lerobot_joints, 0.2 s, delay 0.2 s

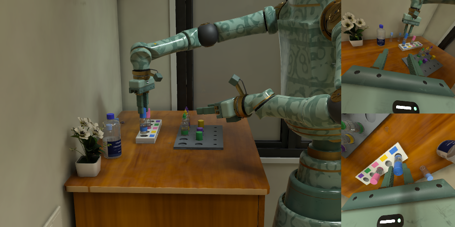R joints 86 18 -90 44 -125 95 31, 633 -211 127, -1 -1 -100, 55 84 -1, 23. L joints 38 54 -73 127 -24 -31 -93, 440 72 190, 70 -69 -21, -70 -71 -1, 52. Torso joints 312. Base. Camera 667 1384 520, -8 -96 -25, -100 9 -2
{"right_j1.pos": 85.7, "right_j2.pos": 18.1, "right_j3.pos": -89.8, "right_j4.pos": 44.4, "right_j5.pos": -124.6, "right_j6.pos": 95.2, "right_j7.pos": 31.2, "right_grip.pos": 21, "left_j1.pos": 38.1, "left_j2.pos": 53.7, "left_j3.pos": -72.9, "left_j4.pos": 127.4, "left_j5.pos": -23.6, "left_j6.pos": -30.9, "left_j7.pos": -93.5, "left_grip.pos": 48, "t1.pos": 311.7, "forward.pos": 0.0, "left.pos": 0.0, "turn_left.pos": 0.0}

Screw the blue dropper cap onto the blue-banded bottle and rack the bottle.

{"right_j1.pos": 85.1, "right_j2.pos": 17.8, "right_j3.pos": -89.7, "right_j4.pos": 43.9, "right_j5.pos": -124.6, "right_j6.pos": 94.5, "right_j7.pos": 31.4, "right_grip.pos": 13, "left_j1.pos": 38.1, "left_j2.pos": 53.7, "left_j3.pos": -72.9, "left_j4.pos": 127.4, "left_j5.pos": -23.6, "left_j6.pos": -30.9, "left_j7.pos": -93.5, "left_grip.pos": 48, "t1.pos": 311.7, "forward.pos": 0.0, "left.pos": -0.1, "turn_left.pos": 0.0}
